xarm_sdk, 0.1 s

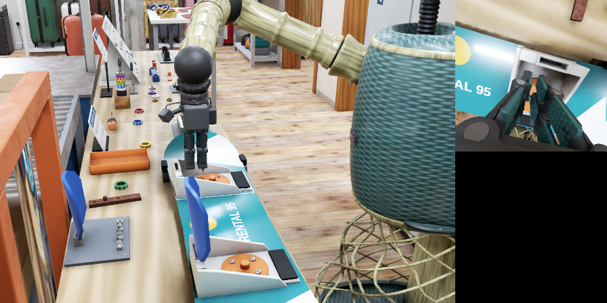R 618 140 123, 0 0 -100, 17 -99 0, 9. Base. Camera 570 1203 600, -2 -92 -39, -100 2 0
arm.set_servo_cartesian([618.5, 140.3, 123.3, 180.0, -0.1, 9.7])
arm.set_gripper_position(71)
base.move(0.0, 0.0, 0.0)

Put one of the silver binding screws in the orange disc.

arm.set_servo_cartesian([612.6, 138.2, 97.1, 180.0, 0.3, 9.7])
arm.set_gripper_position(0)
